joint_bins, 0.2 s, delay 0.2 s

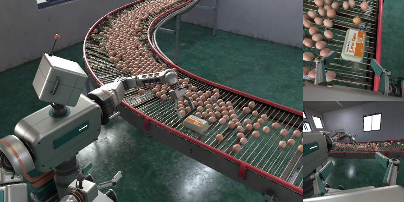R joints 48 28 -19 119 -89 86 -65, 437 -46 1115, -20 98 -9, 97 21 10, 144. L joints 119 126 -93 103 -113 91 -51, 326 759 925, 53 0 -85, 0 -100 0, 126. Torso joints 217. Camera 1212 -642 2061, -55 64 -53, 77 64 -2

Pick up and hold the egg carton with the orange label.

128 128 128 128 128 128 128 255 135 127 116 126 126 121 130 223 128
